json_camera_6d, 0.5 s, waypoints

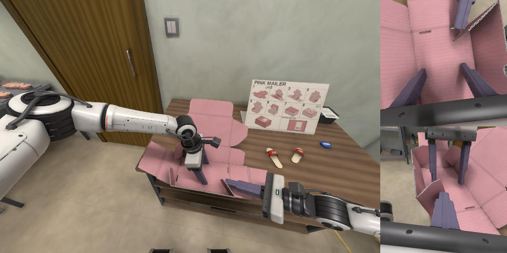R 146 213 476, -78 1 62, 50 -59 64, 0. L 64 192 540, 31 73 61, -17 67 -72, 82. Base. Head 0 43. Camera 1205, 0 -73 -68
{"right": {"position": [0.146, 0.213, 0.476], "rotation": [-0.372, -0.811, -0.452, 0.502, -0.585, 0.636], "gripper": 0.000}, "left": {"position": [0.064, 0.192, 0.540], "rotation": [0.937, -0.120, -0.329, -0.168, 0.670, -0.723], "gripper": 0.082}, "base": [0.000, 0.000, 0.000], "head": [0.001, 0.750]}

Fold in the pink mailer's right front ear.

{"right": {"position": [0.241, 0.186, 0.508], "rotation": [-0.395, -0.818, -0.418, 0.532, -0.574, 0.622], "gripper": 0.000}, "left": {"position": [0.062, 0.204, 0.550], "rotation": [0.938, -0.115, -0.328, -0.170, 0.670, -0.723], "gripper": 0.082}, "base": [0.000, 0.000, 0.000], "head": [0.001, 0.750]}
